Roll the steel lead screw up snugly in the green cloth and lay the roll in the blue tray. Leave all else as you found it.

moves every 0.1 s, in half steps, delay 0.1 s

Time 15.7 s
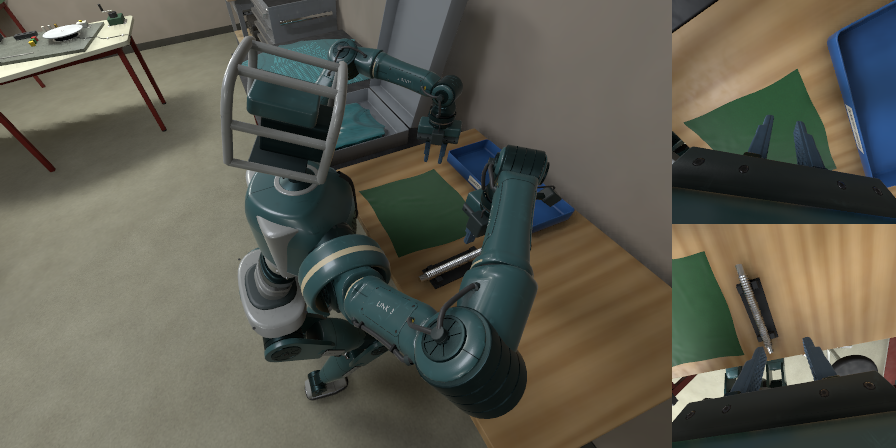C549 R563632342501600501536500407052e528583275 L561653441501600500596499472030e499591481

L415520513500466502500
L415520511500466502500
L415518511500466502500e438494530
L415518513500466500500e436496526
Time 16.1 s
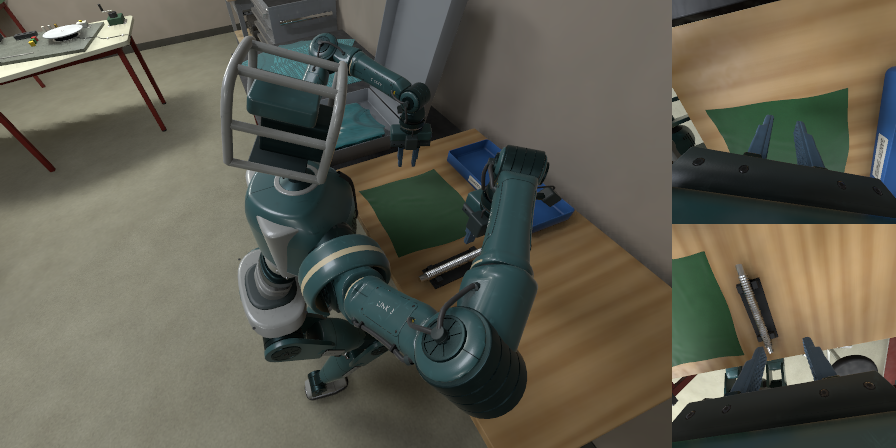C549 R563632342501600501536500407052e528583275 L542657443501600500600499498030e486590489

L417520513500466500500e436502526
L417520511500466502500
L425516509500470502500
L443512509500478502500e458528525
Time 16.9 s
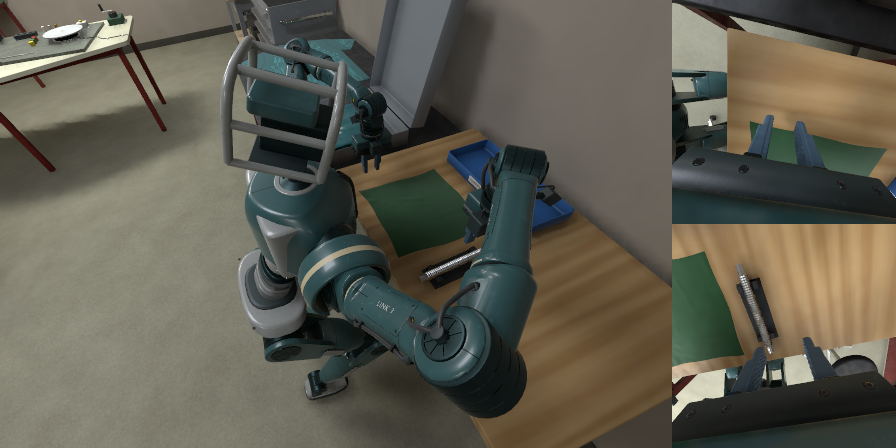C549 R563632342501600501536500407052e528583275 L517663447500600500595500532030e465595500

hold
L500500500
R500500502504504500500
R498500506510510503500
R495498512516516505500e491506489
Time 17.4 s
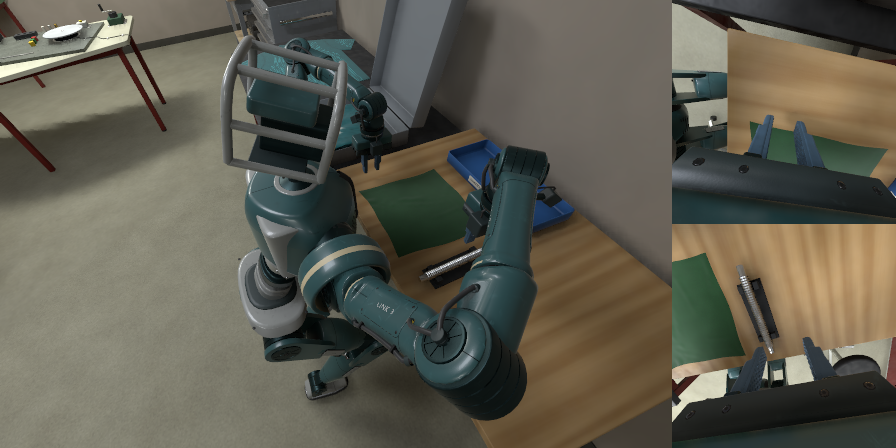C549 R563632343500600503534502406052e528583275 L517663447500600500595500532030e465595500

R493496518522522507500e485506487
R493494524527528510500e483512481
R494490528535536512500e484520475
R494482534541542517500e482524471
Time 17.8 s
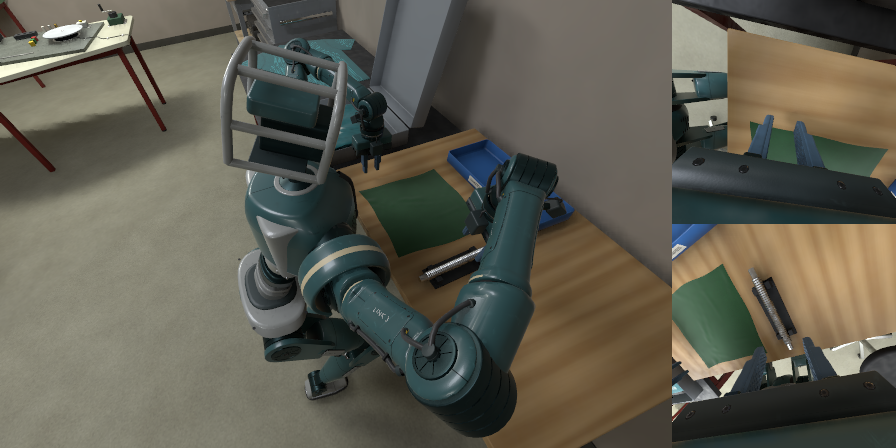C549 R561631347496598521515522404052e525585272 L517663447500600500595500532030e465595500

R496474538547546523500e480528469
R499464542552552529500e480534467
R503450542558556538500e480542465
R510436541563558546500e482548465
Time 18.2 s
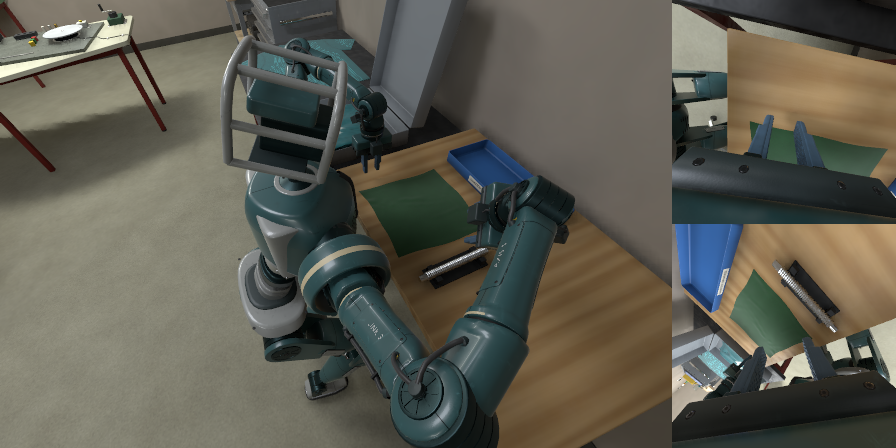C549 R561624355493581558473554421052e521592265 L517663447500600500595500532030e465595500

R518424535567558554500e486552467
R528414528570556564500e490556469
R537406516574552575500e496562472
R548404503577548585500e501566476
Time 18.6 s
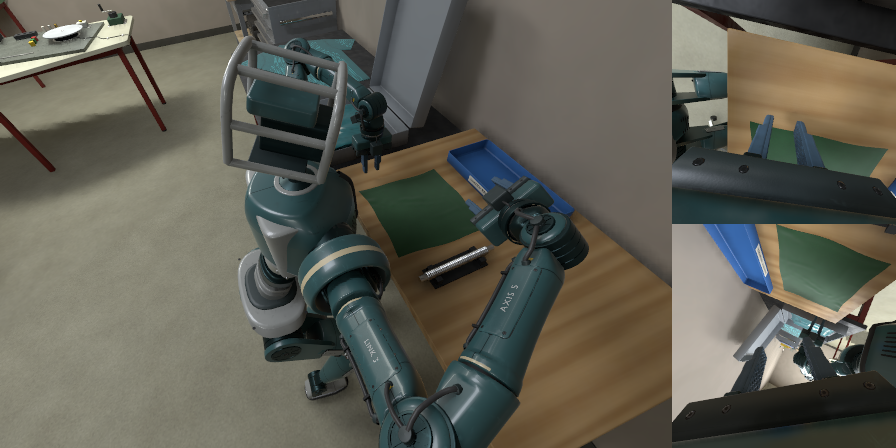C549 R565606362499538592422557476052e518603258 L517663447500600500595500532030e465595500

R559406490580542595500
R569418478580532603500
R580436473579522611500e526568494
R586458471579514617500e534568500
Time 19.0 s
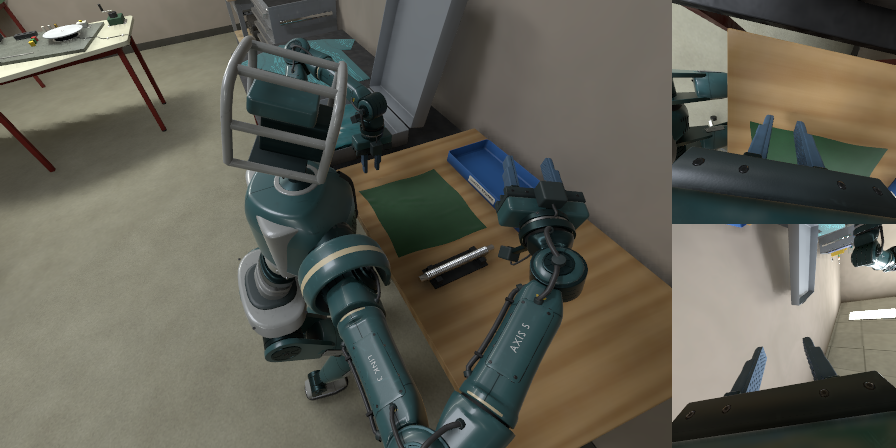C549 R579587358519485597403485517052e519616253 L517663447500600500595500532030e465595500

R589482479577506623500e542560507
R589512493572498627500e547552515
R581540511568492626500e555546521
R568564534560490628500e556536528 Le502496498
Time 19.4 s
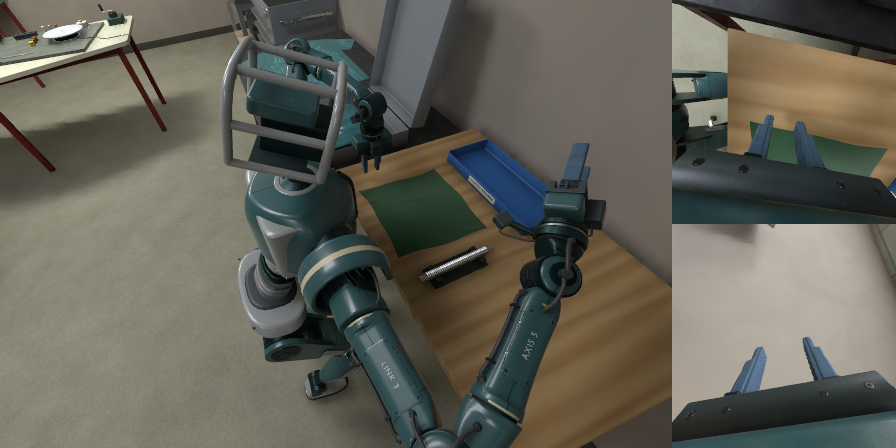C549 R599586355548465581459410486052e527630255 L517663447500600500595500532030e465595500

R553582551550490627500e560524532
R540596561542492631500e560512534
R524604560531498622500e554498535
R503606554517504613500e548488535 Le500498498
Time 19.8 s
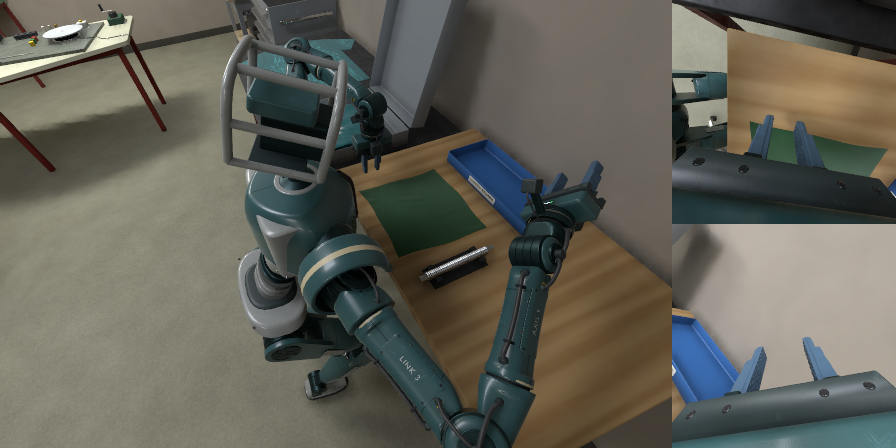C549 R610604366565493576548426452052e540635262 L517663447500600500595500532030e465594499

R479608551507506609500e546482535
R459606546498510602500e542476537 Le500506500
R444600535488514593500e538468538
R433592522479516585500e534462536
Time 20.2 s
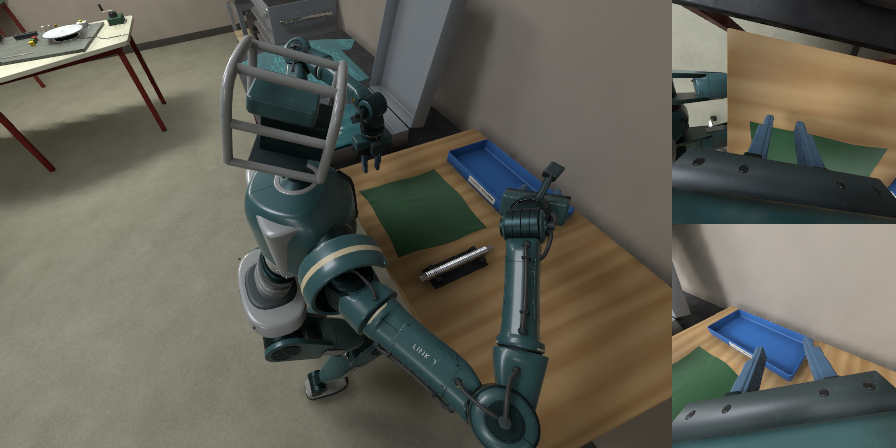C549 R604628377555540573583485446052e550632269 L517663447500600500595500532030e465594499

R426582505473518576500e528458536
R425570489468522568500e522456531
R427556475464524558500e518458531
R432542468461524548500e514458527
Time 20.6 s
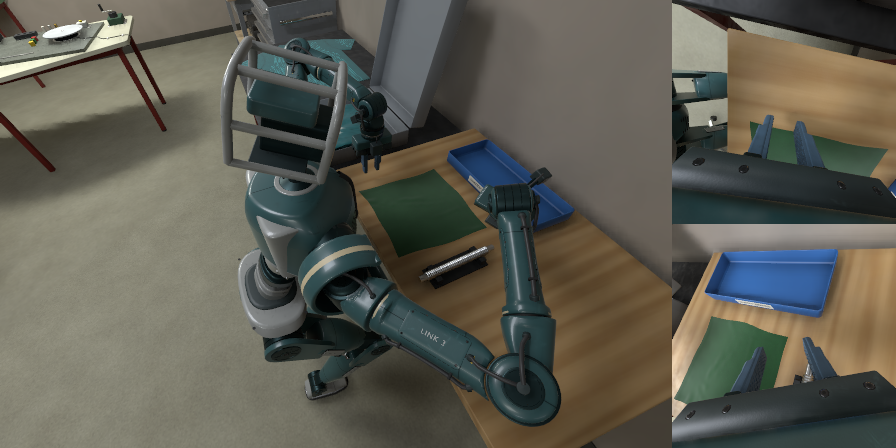C549 R587645378531579553572517433052e556623277 L517663447500600500595500532030e465595499

R436532460461524542500e510460527
R444522458462524534500e507460522
R453514457464522526500e505466520
R458506459469518520500e503472518
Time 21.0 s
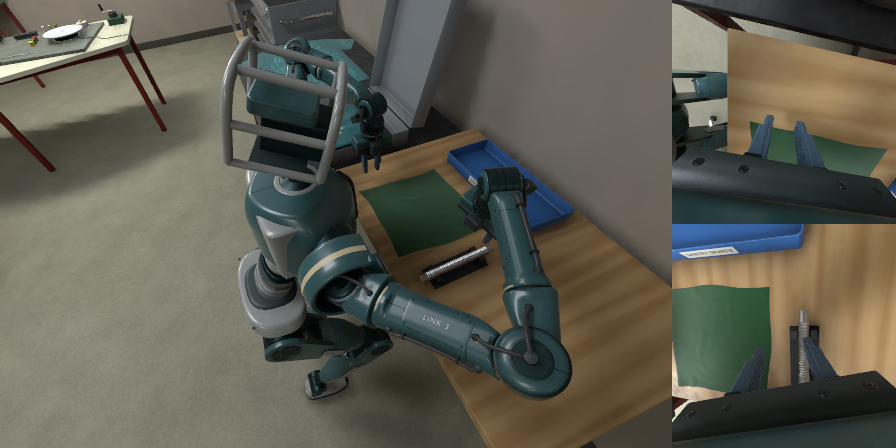C549 R574651369512596524553514417052e558614283 L517663447500600500595500532030e465595499

R466502464473516516500e499474512
R474500470477514513500e499478512
R481498477481510509500e499482510
R489496485488506505500
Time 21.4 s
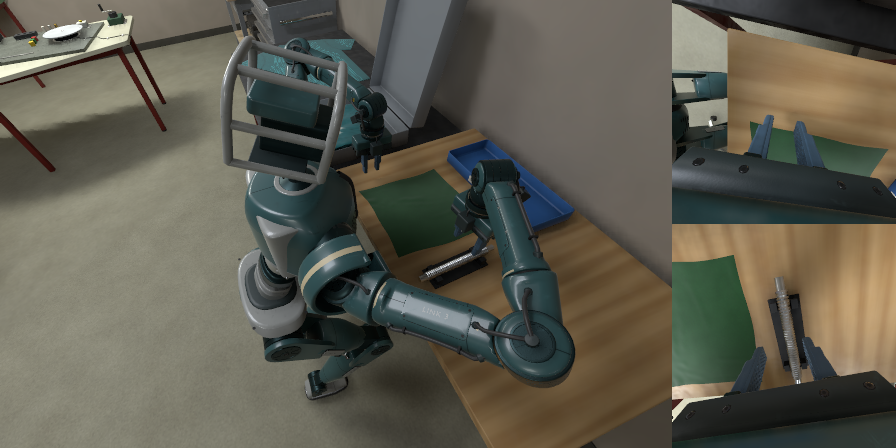C549 R567652362502600504542503409052e558608286 L517663447500600500595500532030e465595499

R495498492494504504500
hold
hold
hold
R498524502
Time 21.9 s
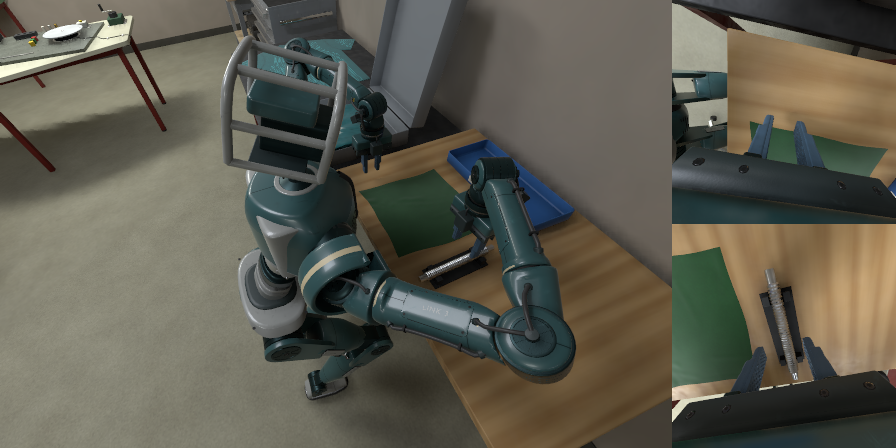C549 R566652360500600500540500408052e558607286 L517663447500600500595500532030e465595499

R496548502
R498558500500498498500
R498554500
R498540500
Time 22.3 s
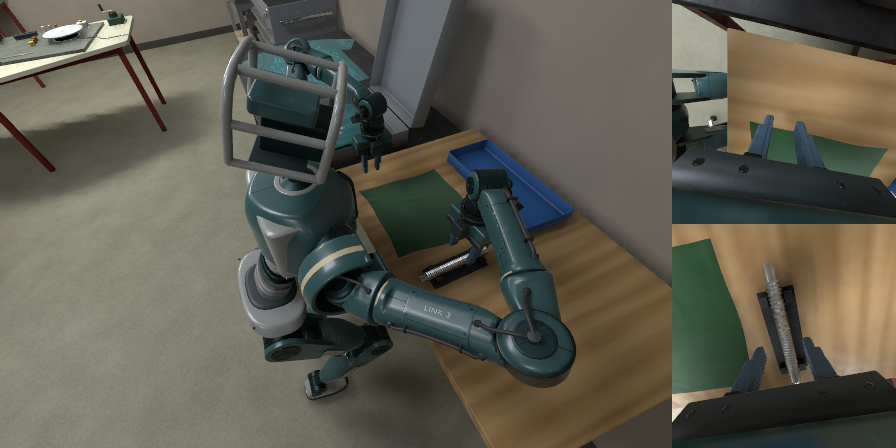C549 R565660360500600500540500408052e559610286 L517663447500600500595500532030e465595499

R498528500
R498522500
R500518500
R500510500
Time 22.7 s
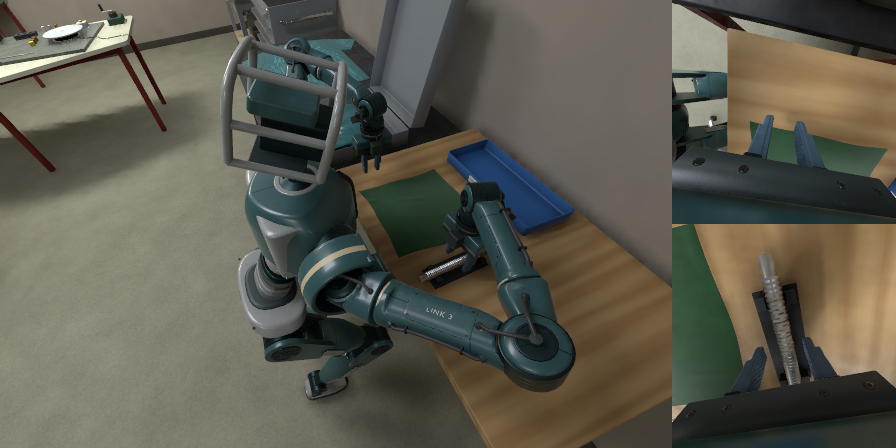C549 R565667360501600500540500408052e560613286 L517663447500600500595500532030e465595499

R500504500
hold
R500500500500500500460
R500500500500500500460
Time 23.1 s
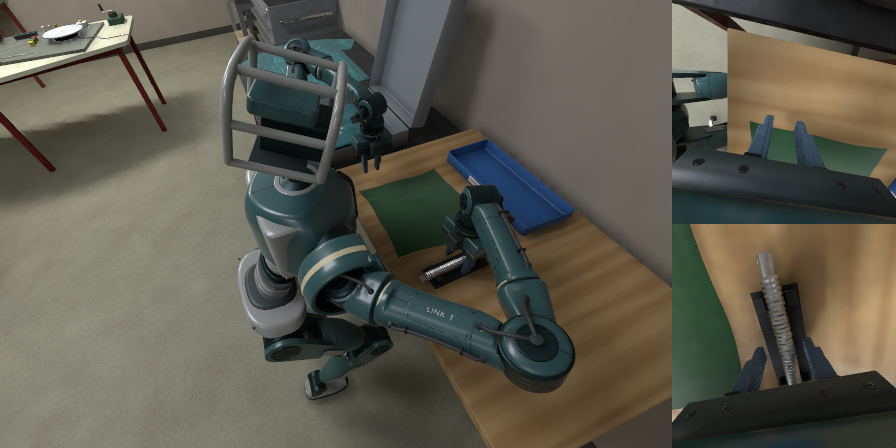C549 R565669360501600500540500408052e560614286 L517663447500600500595500532030e465595499

R500500500500500500460
R500500500500500500460
R500500500500500500466
hold
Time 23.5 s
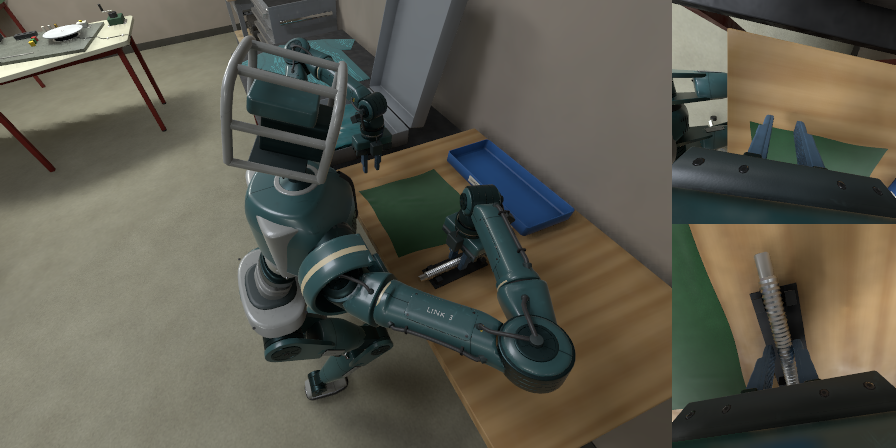C549 R565669360501600500540499408022e560614286 L517663447500600500595500532030e465595499

R500500502
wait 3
R500486502502496502500
R500472502502494502500
R498456506500490500500e496478504
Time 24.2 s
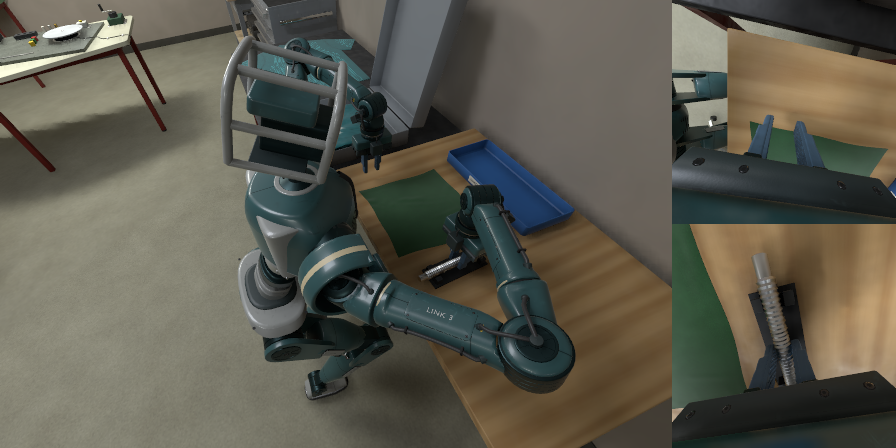C549 R565668360500600500541500409022e560614286 L517663447500600500595500532030e465595499

R493450514500484500500e499472512
R484462525500476500500e507478522
R478482535500468500500e514484533
R473494542500464500500e517486541
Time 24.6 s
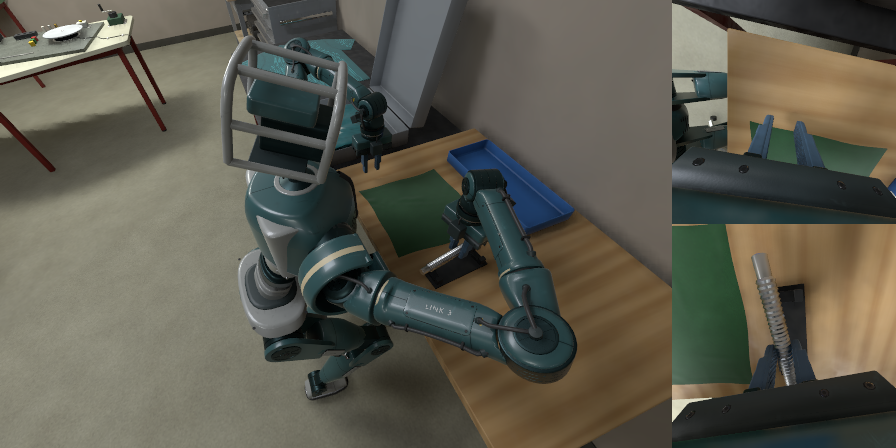C549 R563660363500600500552500415022e560609288 L517663447500600500595500532030e465595499

R471498546500466502500e519488547
R471498548502466500500e517490549
R471500548502464500500e515488549
R471500546500464500500
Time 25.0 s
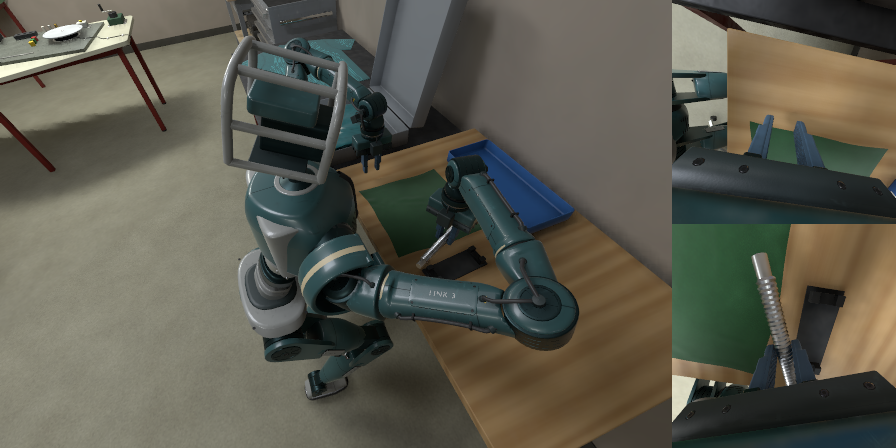C549 R557659373500600501573501432022e564607299 L517663447500600500595500532030e465595499

R471498546500466500500
R469498546500466500500
R469500548500464500500
R471500548502464500500
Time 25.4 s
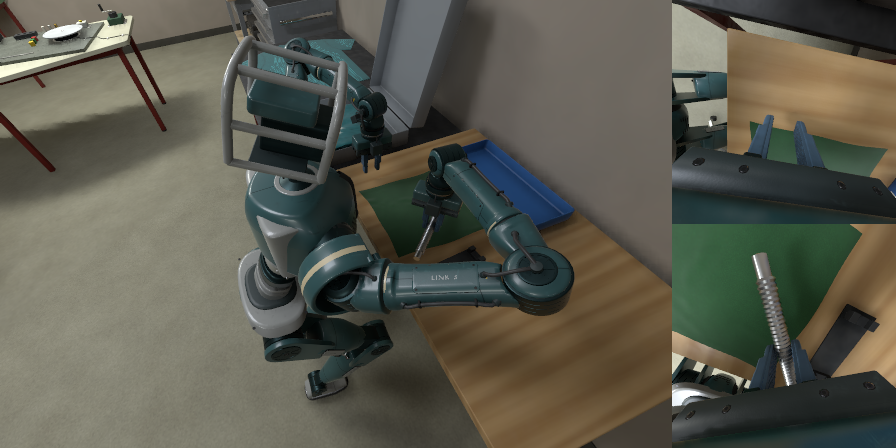C549 R550660384500600500589500454022e567605311 L517663447500600500595500532030e465595499

R471500546500466500500
R471498546500466500500
R471498548500464500500e501496556
R471498548500464500500e499496556
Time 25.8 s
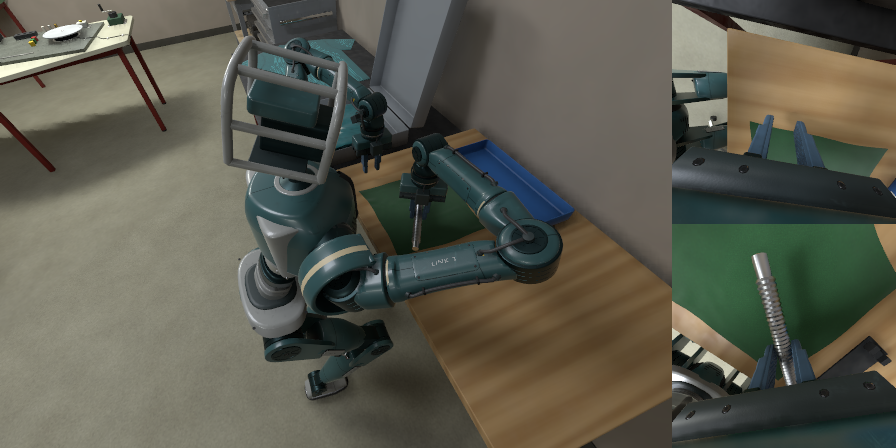C549 R544660394500600500598500480022e569605324 L517663447500600500595500532030e465595499

R471500546500466500500e497498556
R473504542500466500500e497504550
R476512535500466502500e497508542
R485524523500468502500
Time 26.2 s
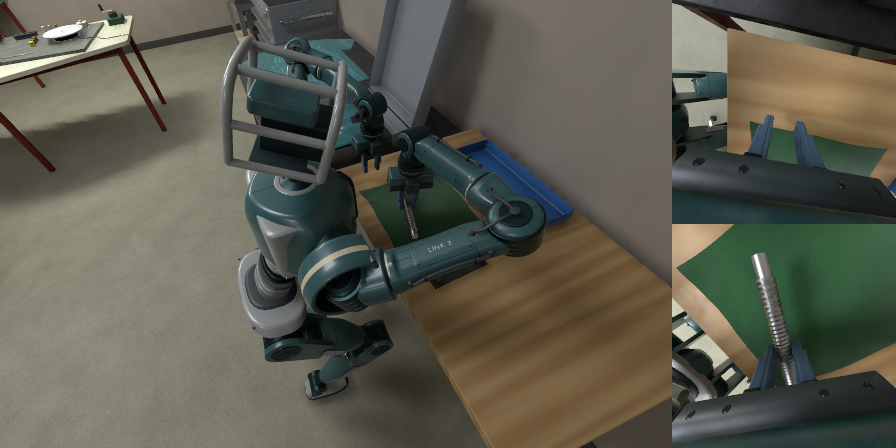C549 R537661405500600500600500508022e568605336 L517663447500600500595500532030e465595499

R493534512502472500500
R498532504502478500500
R498524500500484500500
R498516498500490500500
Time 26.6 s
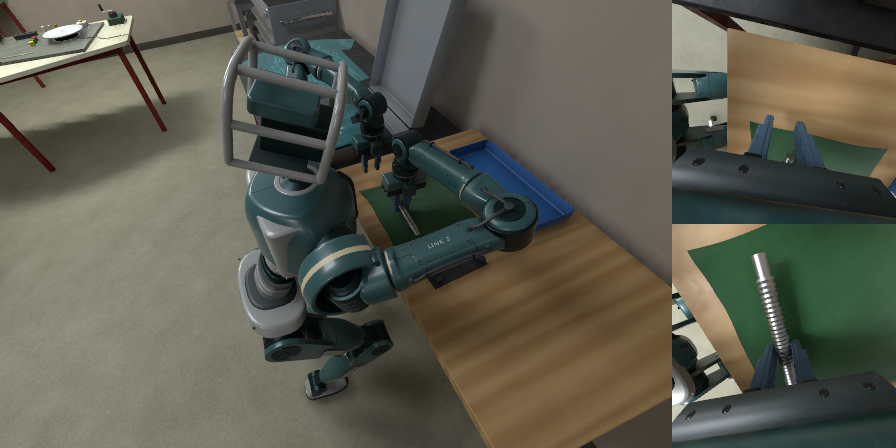C549 R535668408499600501596500529022e569609341 L517663447500600500595500532030e465595499

R500510500
R500506500
R500504500
hold
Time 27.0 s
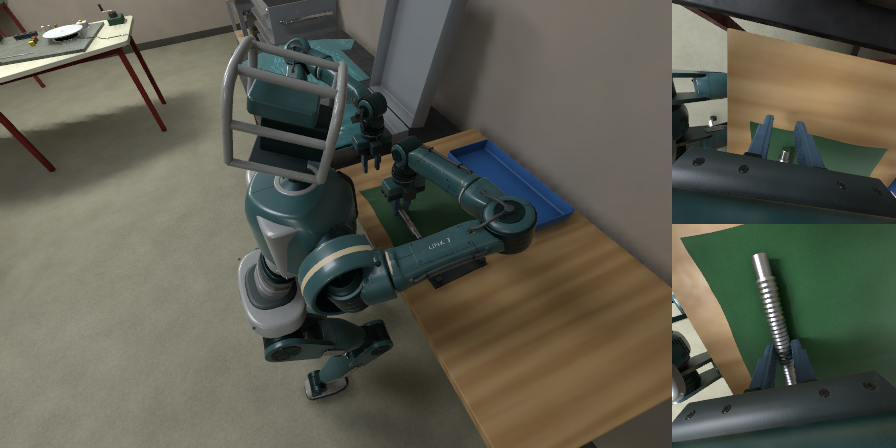C549 R535671408499600501594500533022e569611341 L517663447500600500595500532030e465595499

hold
hold
R500498500
R500504500500500500516
hold
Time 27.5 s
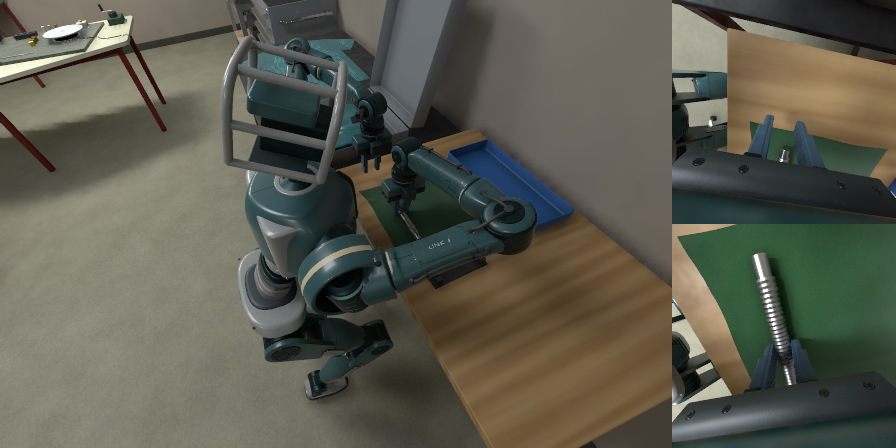C549 R535672408499600501594500533023e570612341 L517663447500600500595500532030e465595499

hold
hold
R500498500
R500484500498502498500
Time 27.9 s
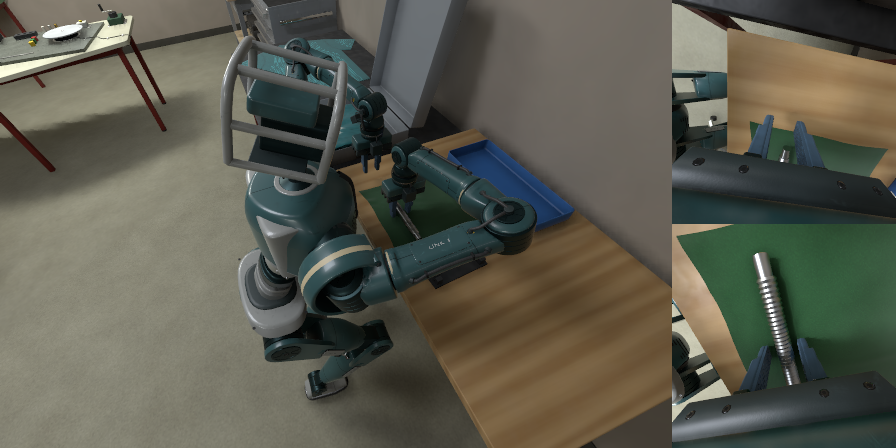C549 R535672408499600501594500533038e570612341 L517663447500600500595500532030e465595499

R498470496 L500500498
R495468480 L499504488
R494472460498502500495 L499508476
R491482443 L500514464
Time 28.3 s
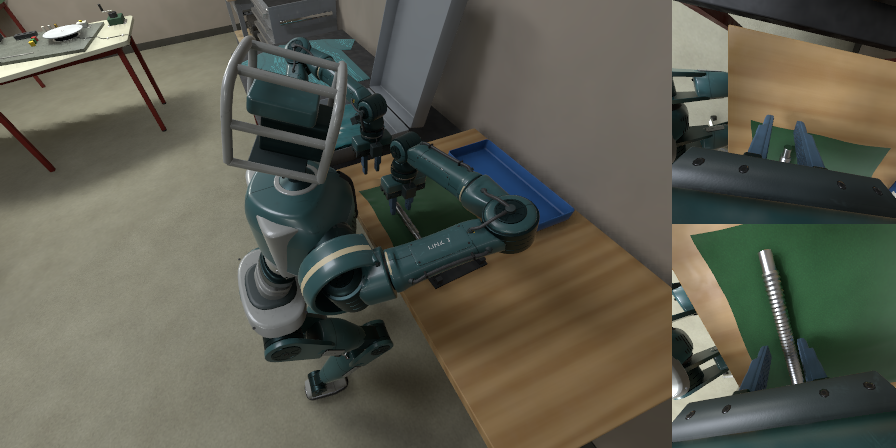C549 R534667405500600500595500532038e569609340 L517664445500600500595500532030e466594499

R486494433500500500494e504492442 L501518454
R484500427e500492440 L503518450
R486502431 L503518448
R489512449 L501520448500500500500
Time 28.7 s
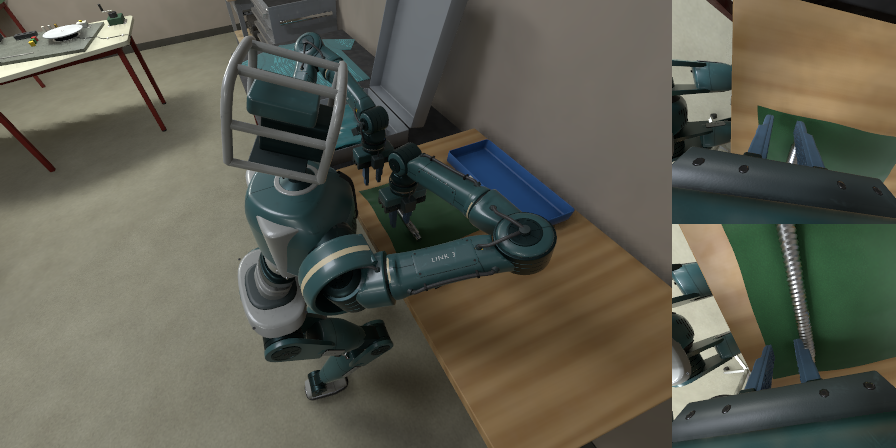C549 R532665390501600500595499532029e570607328 L517667435500600500595500532030e475590494

R494524468 L501518450
R497528486 L500514460
R498522496 L500510472
R498512500 L501506486
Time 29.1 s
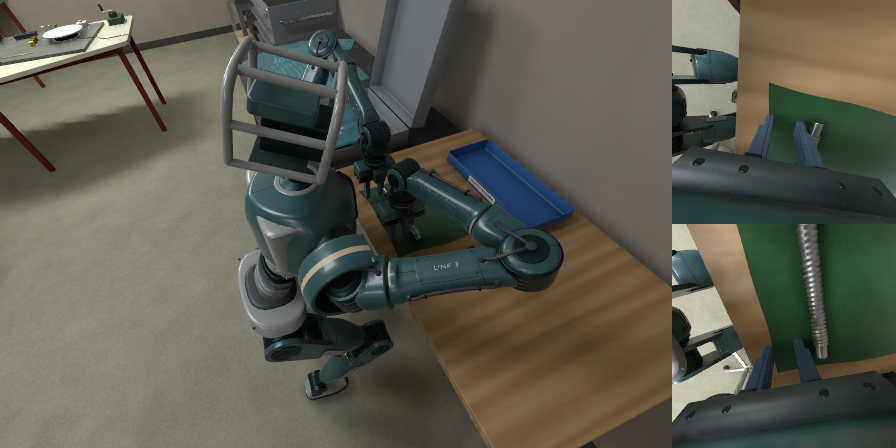C549 R531670384501600500595499532029e570610321 L518671425500600500595500532030e486587487

R500504500
hold
hold
R502502502500500502507 L502502502500500500507
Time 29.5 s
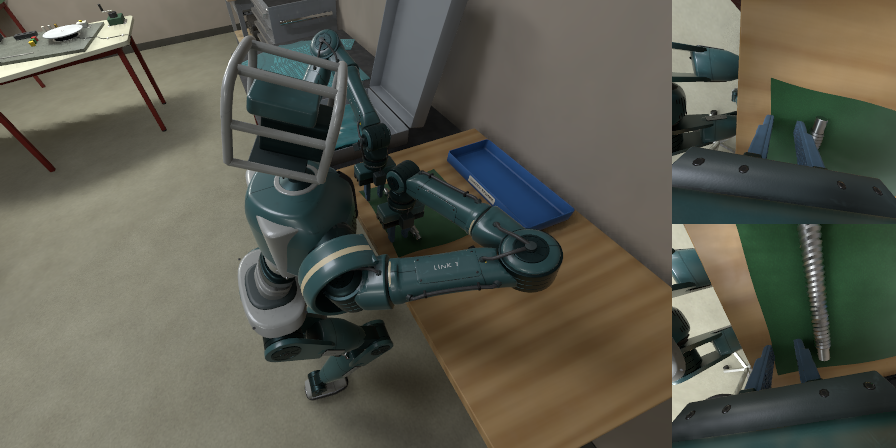C549 R530671384501600500595499532029e571610321 L518672423500600500595500532030e488586485

R506508504 L504506502
R508510504 L506510502
R504510502 L504510500
R500508500 L500508500
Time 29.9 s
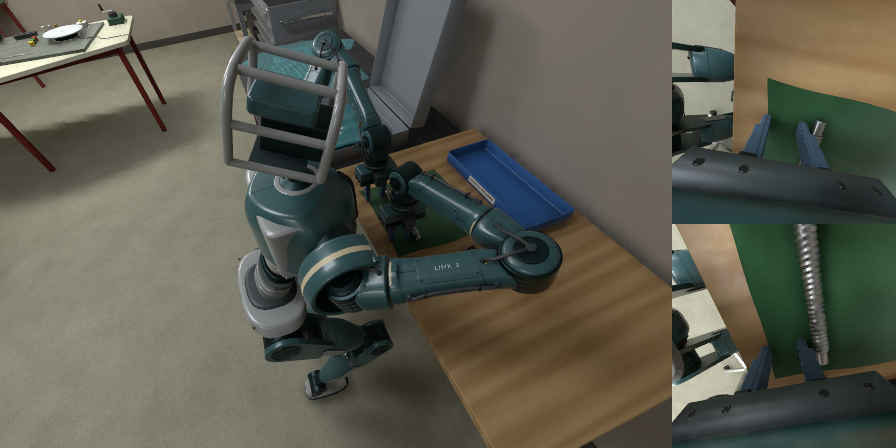C549 R532673385500600500595500532036e571612321 L519673424500600500595500532037e489587485

R500508500 L500508500
R500508500 L500510500
R500508500 L500508500
hold
